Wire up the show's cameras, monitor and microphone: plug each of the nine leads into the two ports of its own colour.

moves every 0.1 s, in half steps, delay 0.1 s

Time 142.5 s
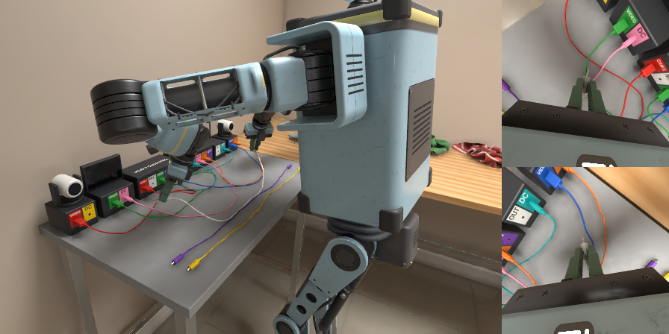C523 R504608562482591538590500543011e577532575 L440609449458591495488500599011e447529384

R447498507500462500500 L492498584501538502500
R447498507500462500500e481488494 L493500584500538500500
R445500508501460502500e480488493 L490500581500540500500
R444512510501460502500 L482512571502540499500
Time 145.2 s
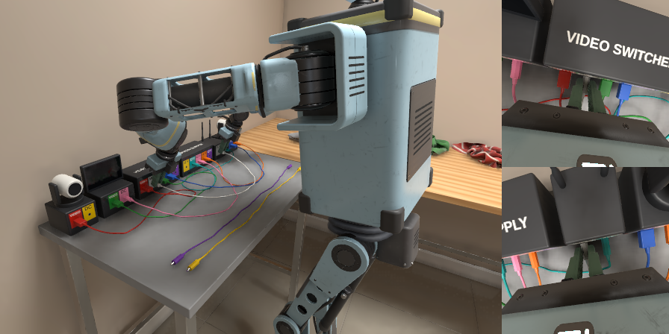C523 R470617572465592519548500588011e559537564 L422618485464591520549501587011e446532407

L480500513504500503500
hold
hold
R482496510e498492501 L484500509
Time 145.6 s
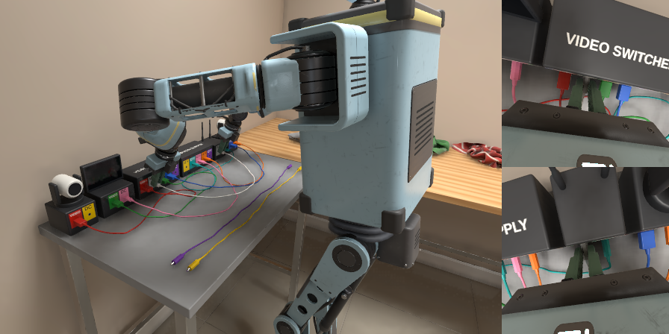C523 R470617572466592519548500588011e559537563 L422618485464591520549501587011e446532407

R489496504e505490504 L491500505
R496496500e509492509 L498500501
R501496497 L502498499
R503496496 L504498498
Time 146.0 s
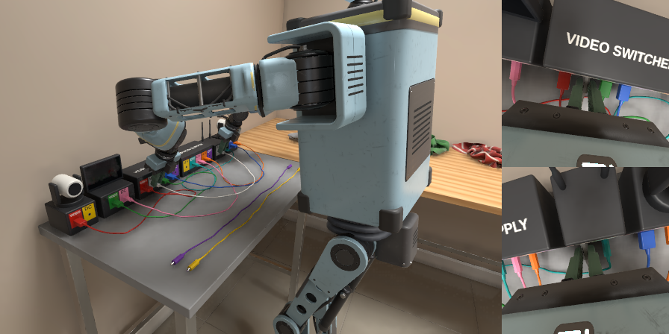C523 R470617572464591520548500588011e560535565 L422618485464591521549500587011e446532406

hold
hold
R502498499500500500500 L502498499 B500500500
hold
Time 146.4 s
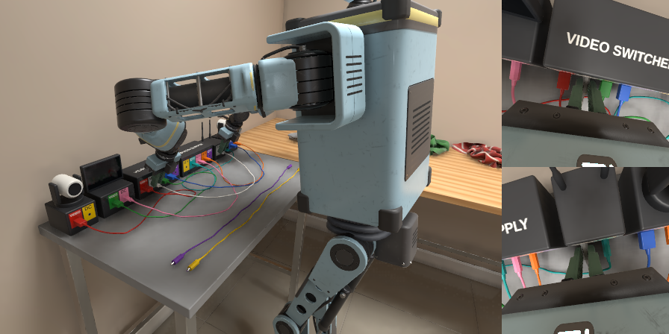C523 R470617572463591520548500588011e561536565 L422618485463591521549500587011e446532406

hold
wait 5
R502500499500500500510 L502500499500500500510
R502500499500500500507 L502500499500500500507
hold
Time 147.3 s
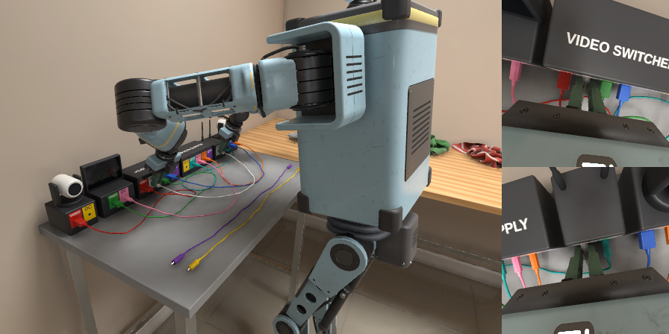C523 R470617572463591520548500588020e561536565 L423618485463591521549500587019e446532406

hold
L498498501
R502490499 L502492499
R509478495 L509480495500498500500
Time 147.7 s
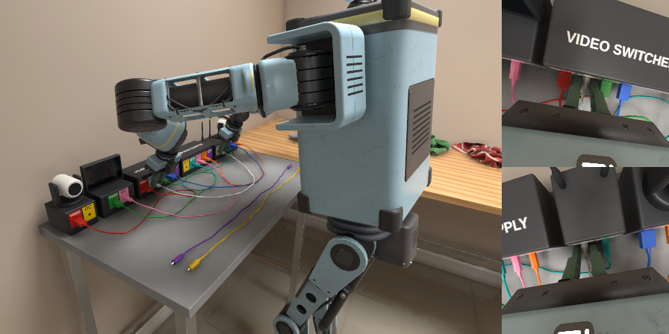C523 R471616572464591520548500588018e561535565 L423618485463591521549500587018e446532406

R520466491501508502500 L517468486500492500500
R533460489500518500505 L524460478500484500505
R546462488500528500500 L526462468500476500500
R554468486500534500500 L528470460500472500500
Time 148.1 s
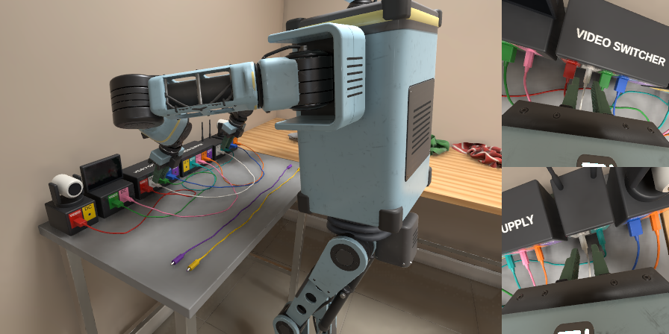C523 R477608570466591525558500581023e566530570 L427610480461591517540500592023e445529401

R561480487497538499500e529482520 L529478452500468500500
R563484490497538499500 L528484451500468500500e499490478
R567492493499538498500 L524490448498468501500
R570494494500538500500 L521492447498468501500
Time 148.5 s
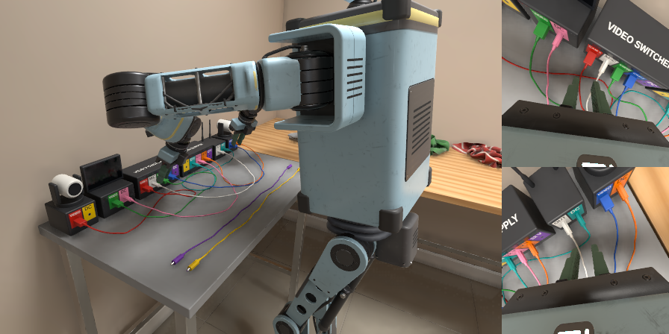C523 R491604567474591533578500562023e573528574 L433606470458590507517500599023e445527396

R570496494500538500500 L522494445500468500500
R570496494499538498500 L521496443500468500500
R569496492499538498500 L521496443499468498500
R569496492499536498500e525498509 L522496445499468498500
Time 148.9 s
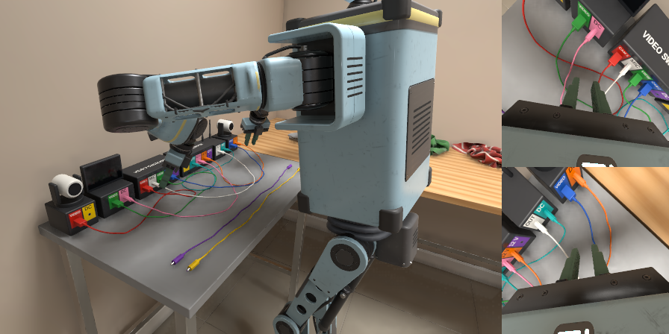C523 R506603566484591539593500538023e580529577 L438605458458591497493500600023e446528389

R569496492500536500500e525498509 L522496445500468500500
R570496494502538499500e527500508 L522496445500468500500
R570498491499538498500 L524496444500468500500
R569494492499538498500 L522494445500468500500
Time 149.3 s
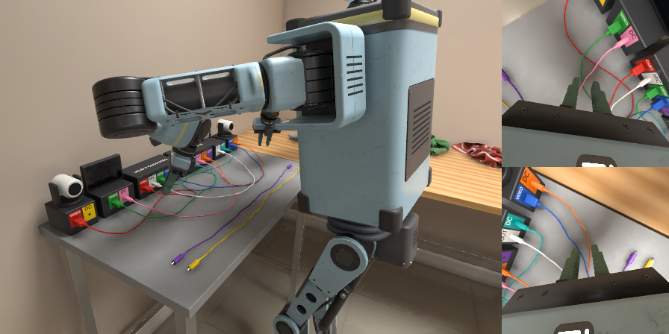C523 R521602564495591542599500511023e586529578 L443604446460591488469499595023e447528383

R570496491499538498500 L524496444498468501500
R570496491500538500500 L524496444498468501500e507494471
R570496491500538500500 L524496444499468498500
R569496492499538498500 L522496445499468498500
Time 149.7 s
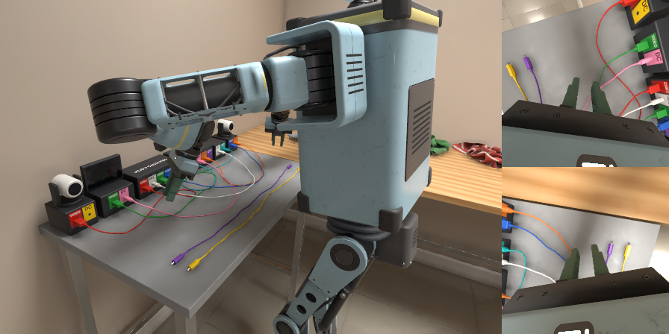C523 R536601562507591541599501483023e594530580 L448603434464591478448500585023e449528376

R568498490499538498500e532502505 L524498444500468500500
R568498490502538499500e532500505 L525498445500470500500
R567506488502536499500e536506503 L523506446500470500500
R563518490499536498500e534512500 L523520446500468500500
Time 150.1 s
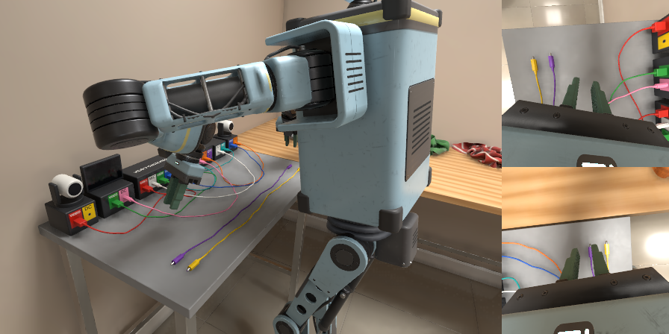C523 R550601560518591538590501457023e602531581 L453603422470591470429500571023e452528368

R551524493499532498500 L521526454500472500500
R536522494500522500500 L515522469500482500500
R519512497500512500500 L506512483500490500500
R508506498
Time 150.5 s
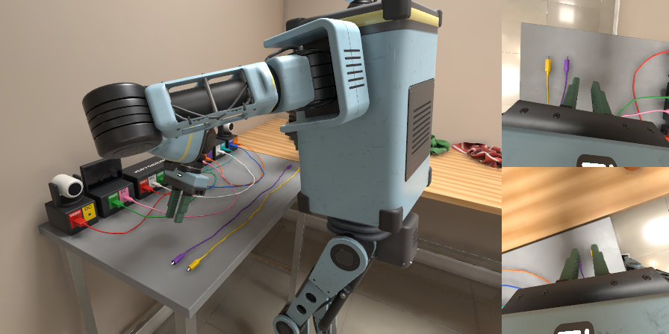C523 R559606559524591534581500442023e607533580 L456607414475591466419500559023e454529364

hold
R500500500 L500500500
R498500501500500500500
hold
R500500500 B500500502
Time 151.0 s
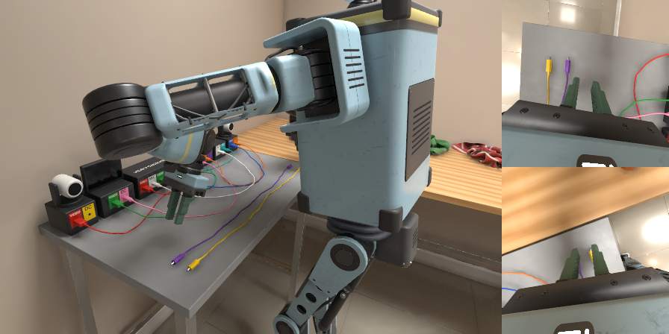C523 R559606559525591534581500441023e606534580 L456608414475591466419500559023e454529363

B500500512
B500499528
B499498540
B499499540
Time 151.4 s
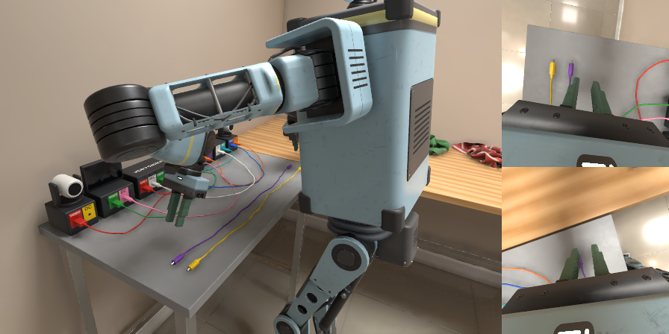C523 R553606558523591535584500446023e597534583 L458608408477591465416500555023e461529356

B499499527
hold
hold
hold
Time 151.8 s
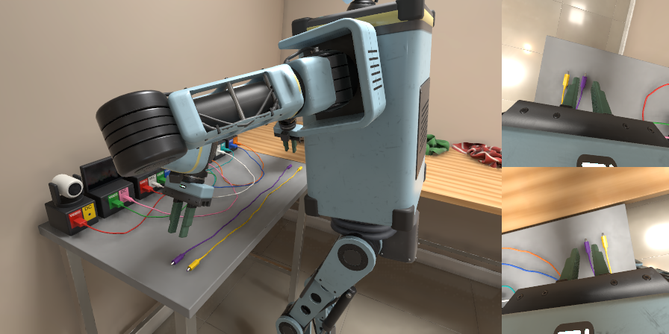C523 R546606557521591537587500451023e591534584 L462608401479591463413500549023e466529350

hold
hold
hold
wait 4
R501510502 L500510500
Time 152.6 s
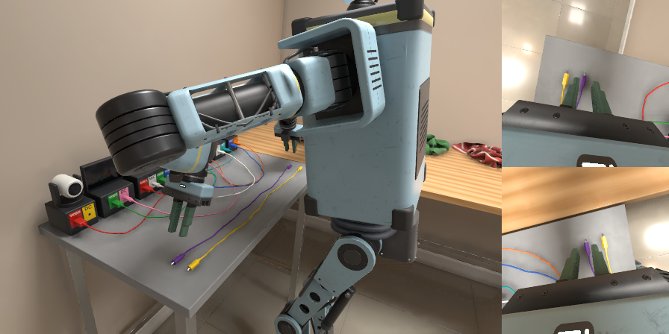C523 R546606557521591537587500451023e591534584 L461608401479591463413500549023e466529351

R501520502 L499520498
R501532502 L499534498
R499540503 L497542499
R500546504500498500500 L497546499
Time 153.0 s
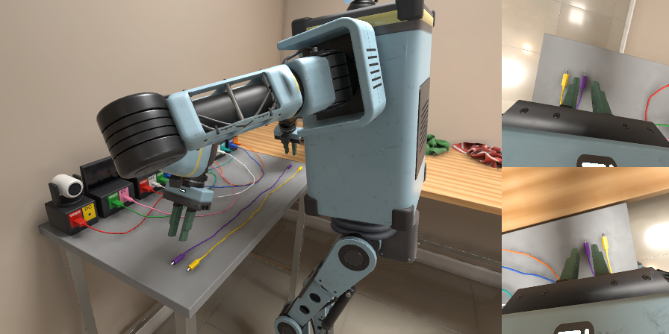C523 R546611557521591537587500451023e591537583 L461613401479591463413500549023e465532352

R500544504 L497544499
R501542504 L499542498
R501540502 L499540498
R502532499e492510497 L499532498
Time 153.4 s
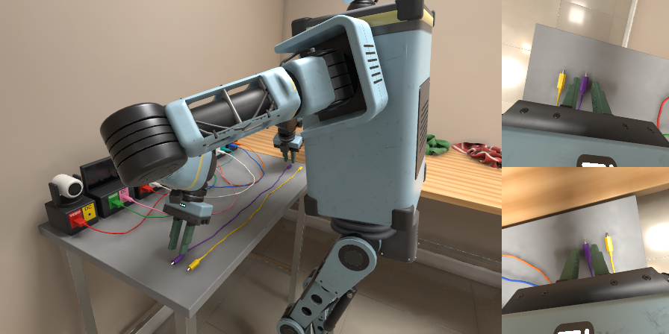C523 R547620558521591537588500452023e590541582 L461622400479591463413500549023e465536354

R500522500 L500522500
R500510500 L500510500
hold
R500500500 L500500500
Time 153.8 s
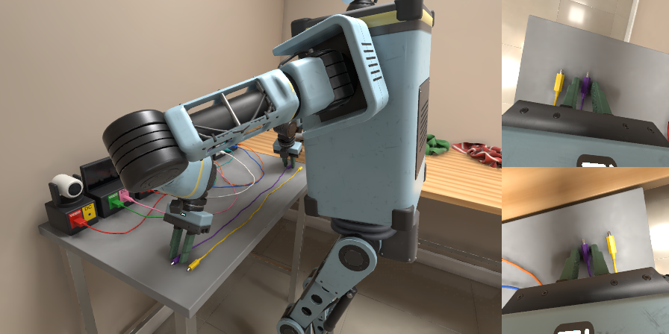C523 R547624558521591537588500452023e589542581 L461626400479591463413500549023e465537355

R500500500500498500477 L500500500500498500477
hold
R500500500500500500500 L500500500500500500500
hold
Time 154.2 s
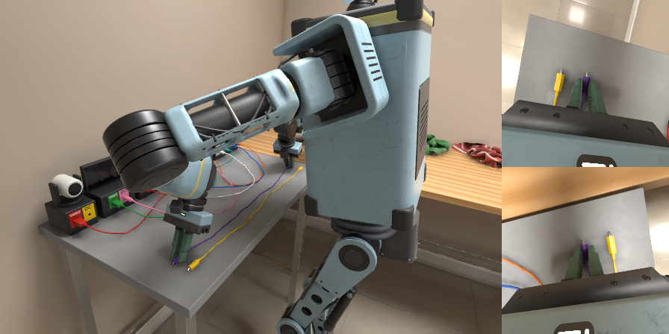C523 R547624558520591537588500452011e589542581 L461626400479591463413500548011e465537355

hold
hold
R498490501500498500500 L498488501500502500500
R496476501500494500500 L496476506500506500500e497484499
R482462503500486500500 L487458522500514500500e491478506
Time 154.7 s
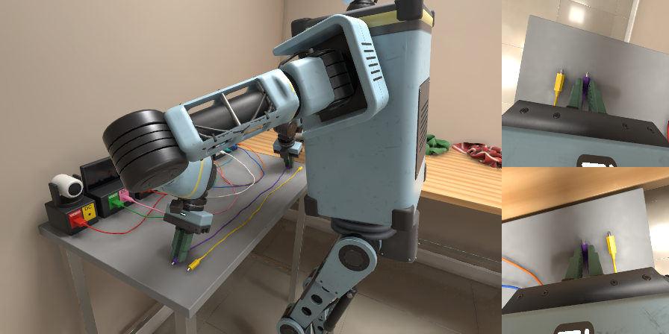C523 R546623558520591537588500453011e590541582 L461625400479591463413500550011e465536355

R467456505500476500500 L477446539500524500500
R452458509500468500500 L468444560499534498500
R441460509500462500500 L464448577499538498500
R435464509500460500500 L471464589500538500500
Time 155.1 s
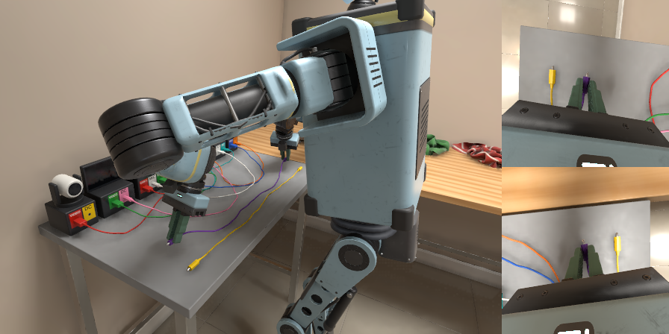C523 R539614559512591540596500471011e587536583 L455614411472591468425500566011e461532360

R433470505500462500500e470476499 L481480598500538500500e468500571
R431478500500462500500e464480497 L489492606500540500500e470504581
R431488494500460500500e463488493 L494496608500540500500e475506583
R428496488501460502500e461494490 L498498607500540500500e481506581
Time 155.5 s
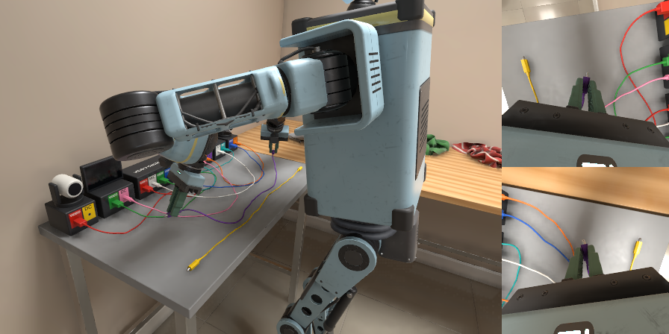C523 R524608560501591542600499500011e579532582 L452610432465591477447501585011e455533377

R426496487499462503500e461494488 L496498607502540499500e485504581
R426496487498462501500e461494488 L496498607502538499500e489502580
R428498486500462500500e462494487 L497498609502538499500e494502580
R428498486501462502500e464494485 L499498608501540502500e499500578
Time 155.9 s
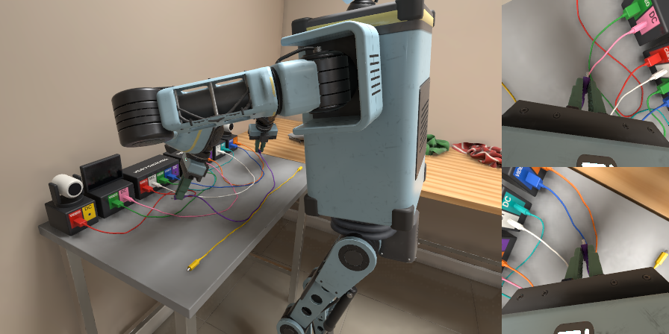C523 R508608557489591540596499528011e570531579 L451610455460591488474501596011e453534394

R427496484501460502500e465494484 L499498608501540502500e502498575
R427498484500460500500e465494484 L499498608502540499500e506498573
R427500484500462500500e465496484 L499498608502540499500e507498571
R428498486498462501500e467494483 L498498607502538499500e511496569
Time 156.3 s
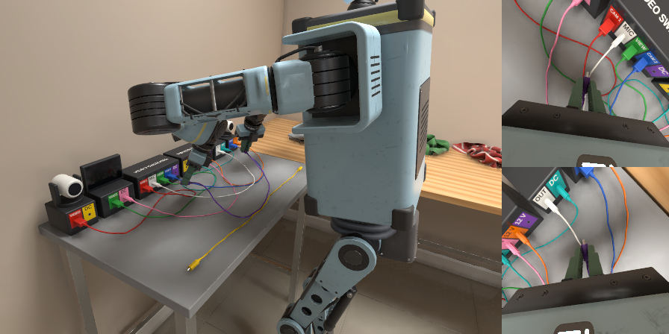C523 R490607554476591535582499558011e562530575 L450609481458591503507500600011e454533410

R428500488499460503500 L496502603500538500500
R431512495501460502500 L489510591500540500500
R437528500500462500500 L482526572502540499500
R444536505500466500500 L471536551502536499500
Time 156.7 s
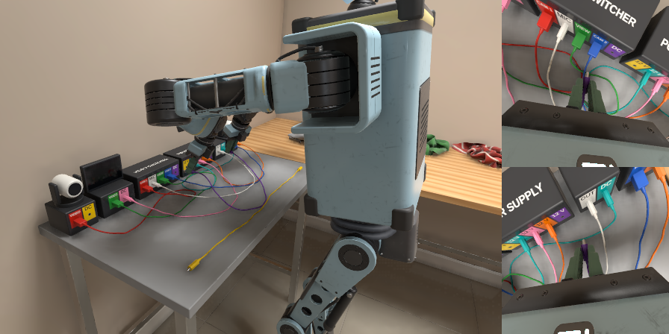C523 R477609552468591527564500577011e556531571 L449611499461591513532501595011e457534422

R451534511501470502500 L467538535500530500500
R468524511501480502500 L473528519500520500500
R482512509501490502500 L484516509
R493504505 L493506503
